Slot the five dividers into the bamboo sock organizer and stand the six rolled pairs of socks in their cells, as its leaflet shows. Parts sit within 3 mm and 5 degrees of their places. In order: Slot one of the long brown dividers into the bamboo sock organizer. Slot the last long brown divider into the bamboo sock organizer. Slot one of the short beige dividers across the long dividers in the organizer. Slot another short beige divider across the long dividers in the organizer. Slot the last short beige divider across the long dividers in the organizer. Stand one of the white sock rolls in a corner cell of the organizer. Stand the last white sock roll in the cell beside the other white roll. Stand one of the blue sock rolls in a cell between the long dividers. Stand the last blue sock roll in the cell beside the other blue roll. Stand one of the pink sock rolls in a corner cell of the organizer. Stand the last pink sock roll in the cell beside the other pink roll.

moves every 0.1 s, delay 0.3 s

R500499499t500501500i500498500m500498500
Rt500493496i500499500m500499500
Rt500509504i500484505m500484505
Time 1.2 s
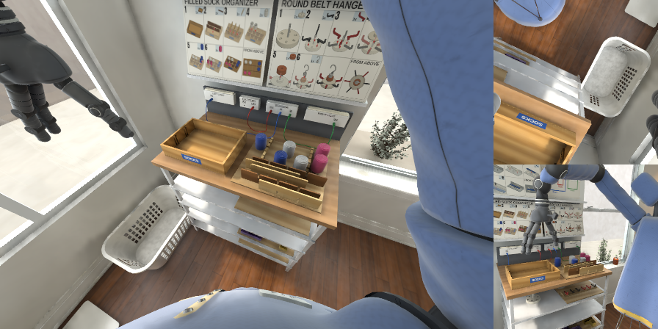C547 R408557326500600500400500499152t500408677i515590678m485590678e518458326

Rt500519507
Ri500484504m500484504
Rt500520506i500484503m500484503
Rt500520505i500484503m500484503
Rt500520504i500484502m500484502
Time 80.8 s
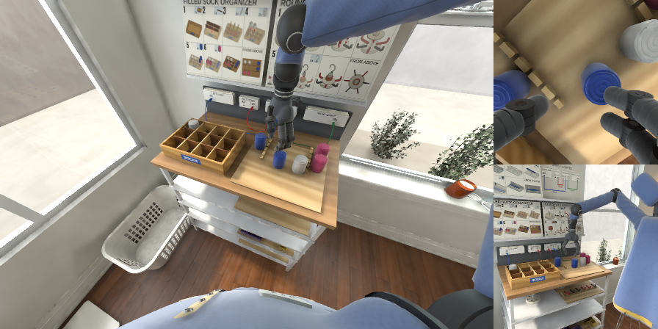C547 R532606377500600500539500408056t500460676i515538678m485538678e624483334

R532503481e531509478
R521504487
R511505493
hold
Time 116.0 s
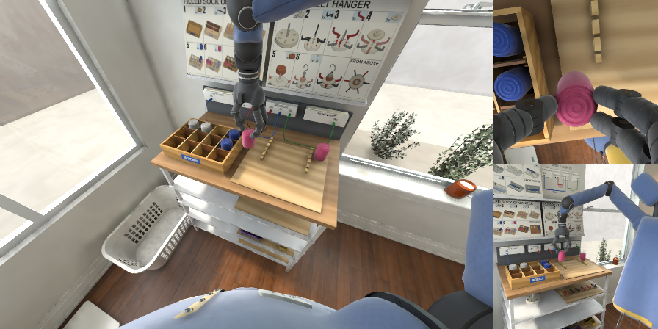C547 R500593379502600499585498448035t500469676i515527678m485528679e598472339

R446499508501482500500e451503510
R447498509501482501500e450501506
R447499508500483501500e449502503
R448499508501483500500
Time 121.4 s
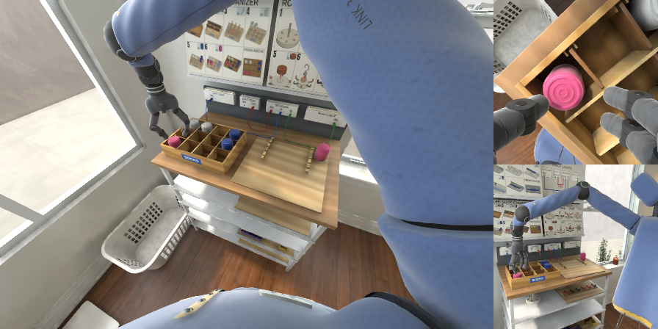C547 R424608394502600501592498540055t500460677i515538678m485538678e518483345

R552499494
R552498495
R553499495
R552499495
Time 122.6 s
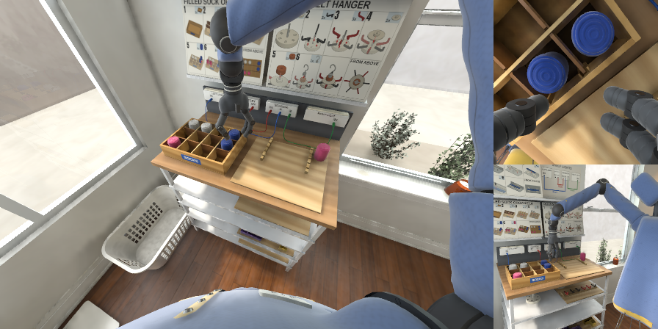C547 R492606389501600500592499539055t500460677i515538678m485538678e580470343

R551498495e552516491
R552499496e550516489
R552499496e551521488
R551499494e547518485
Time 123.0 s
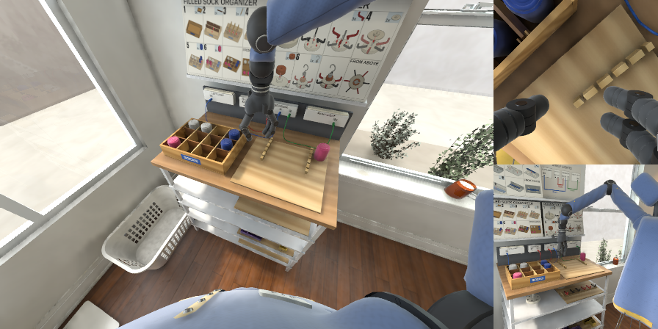C547 R515606388500600501592500539055t500460677i515538678m485538678e602471337

R551499495
R550498495e545519482
R551499495e546525482
R553500496e542519477
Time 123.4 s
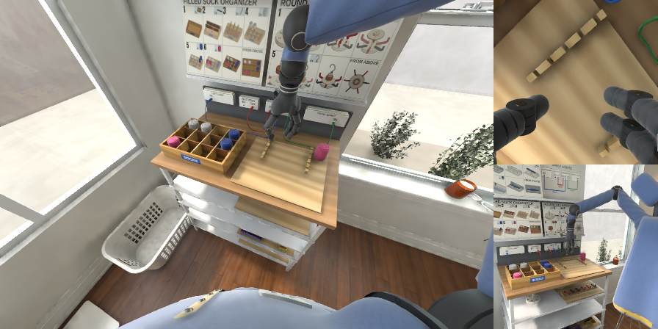C547 R538606386500600500592500539055t500460677i515538678m485538678e624478330

R553500495e536512474
R550500495e532510475
R543502496e527510479
R534504496e521510483
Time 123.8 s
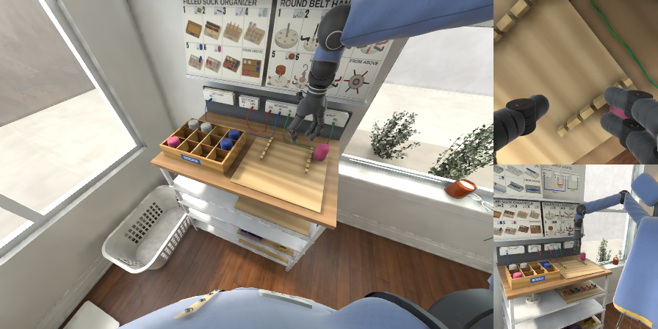C547 R561606385499600500592500539055t500460677i515538678m485538678e644486321

R522504497e513508490
R511503499e507506496
R504501499500500500500e503503499
R500500499e501502500
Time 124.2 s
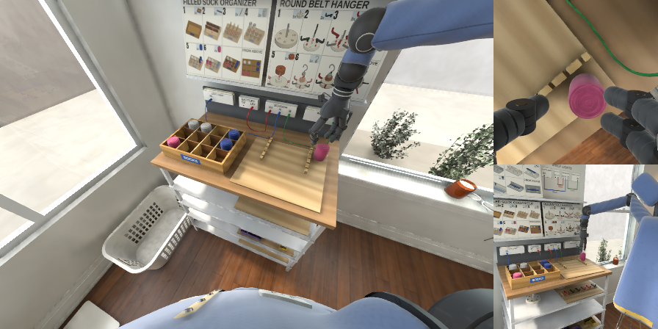C547 R579608384499600500592500539055t500460677i515538678m485538678e656490311

Re500502501
hold
hold
hold
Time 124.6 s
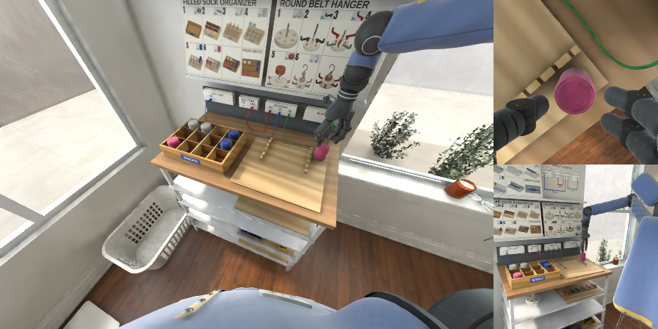C547 R584609383499600500592501539055t500460677i515538678m485538678e658491309

R498498499
hold
R498498499
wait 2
R498502499
R498506500500500499500
R498510500
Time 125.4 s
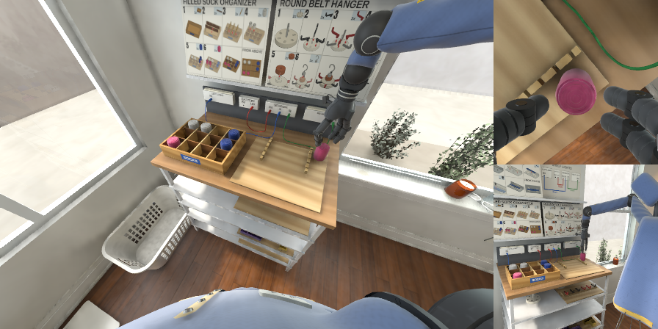C547 R584609383499600500592500539055t500460677i515538678m485538678e658491309

R498512499
R498511498
R499508499
hold
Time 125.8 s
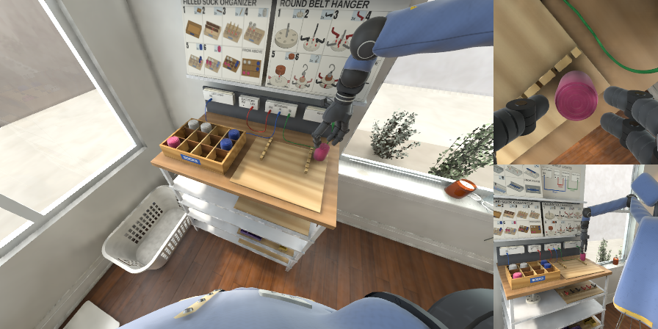C547 R583613384500600500592500539055t500460677i515538678m485538678e657492311

R499500499
hold
hold
Rt500504500i500496500m500496500
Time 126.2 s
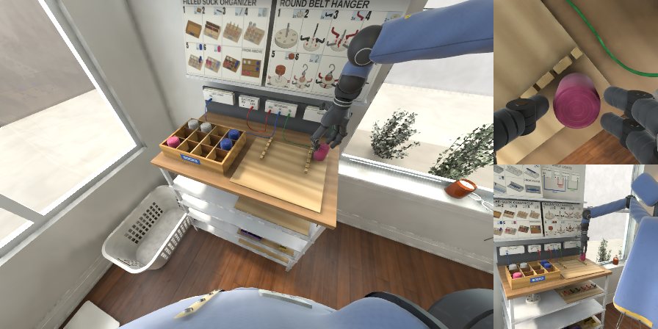C547 R583616384500600500592500539055t500460677i515538678m485538678e657494312

Rt500505500i500495500
Rt500505500i500495500m500496500
Rt500505500i500495500m500496500
Rt500505500i500495500m500496500
Rt500505500i500495500m500496500
Rt500502500i500498500m500499500
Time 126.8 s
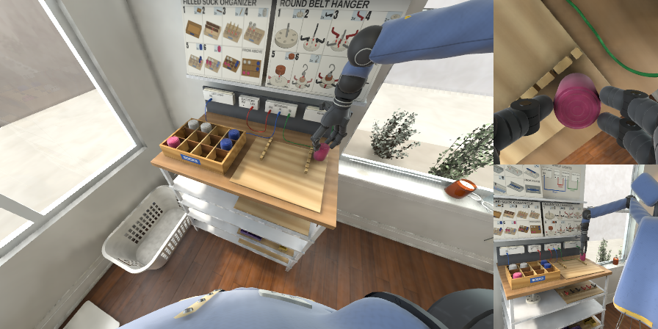C547 R583616384500600500592500539045t500466677i515533678m485534678e657494312

Rt500505498i500497499m500497499
hold
Rt500506498i500495498m500495499
R499497499i500495499
R499493499t500505499
R498486499
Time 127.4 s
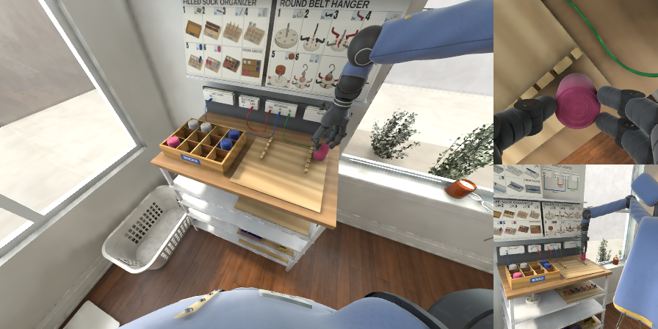C547 R583616384500600500592500539041t500468676i515531678m485533678e657494312

R494475499
R487466499e492484497
R475464500e484480503
R463467501e477480510
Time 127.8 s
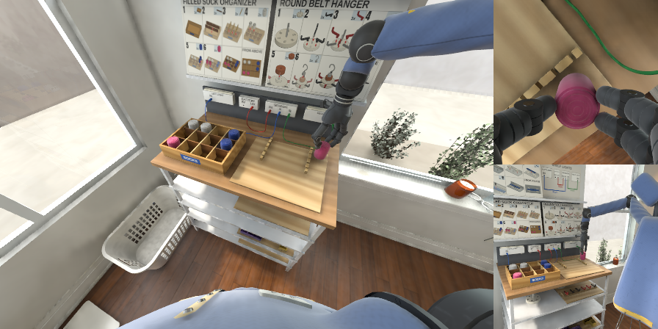C547 R583612383500600500592500539040t500468676i515530678m485532678e657493311

R455476501e472483517
R450483501e470486521
R448490501e468490524
R447495501e467493525
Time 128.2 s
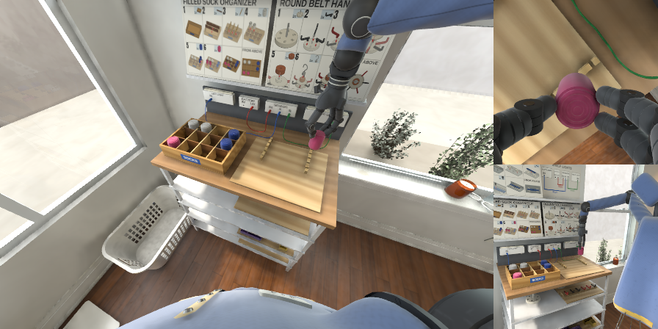C547 R571598384500600500592499539040t500468676i515530678m485531678e650484312

R445497500e465496526
R445498500e464497525
R446499500e463498524
R447498501
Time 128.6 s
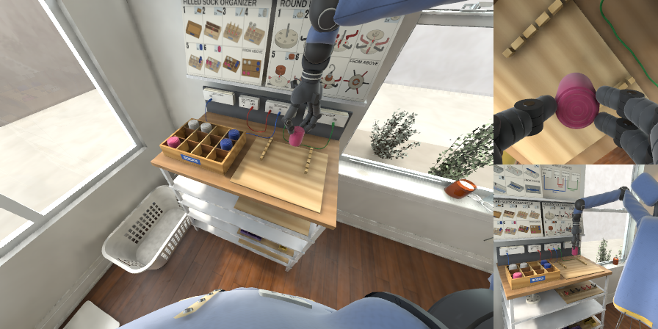C547 R548595385501600500592499539040t500469676i515530678m485531678e635478322

R446498501
R446499500501500500500
R447499501e458499518
R447499501e457499517
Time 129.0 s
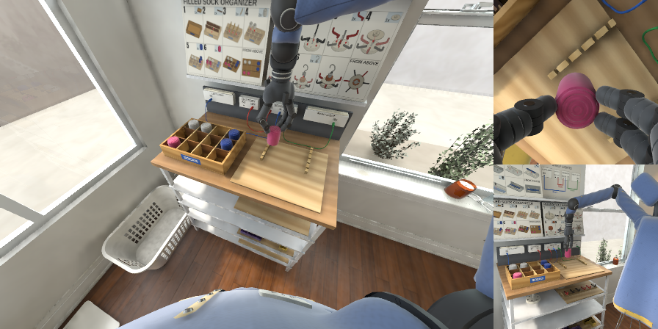C547 R525595385501600500592499539039t500469676i515530678m485531678e618476333

R447499500e458502516
R447498500e457503515
R446498501e455504514
R446498501e454504513
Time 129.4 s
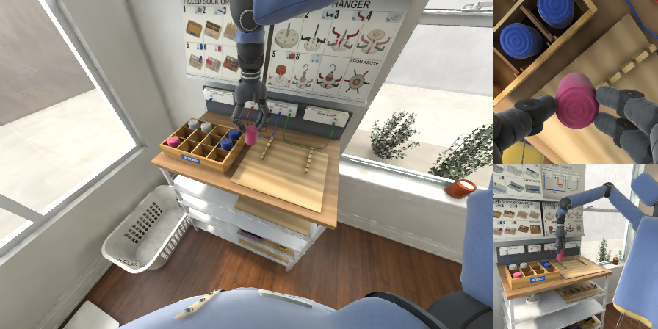C547 R502595386502600500592498539039t500469676i515530678m485531678e598475341

R447500500
R447500500
R447499500
R447499500
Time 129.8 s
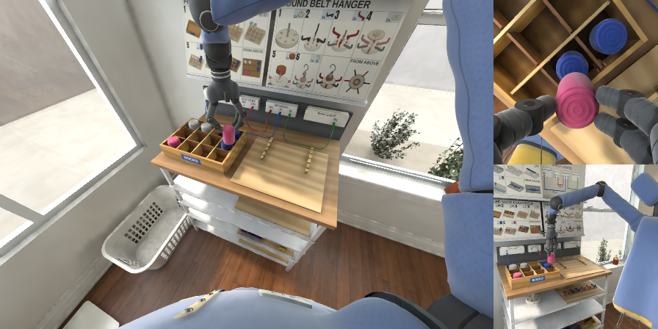C547 R479595386502600500592498539039t500469676i515530678m485531678e578475346

R446500501501500500500
R447501501
R452503500
R461505500
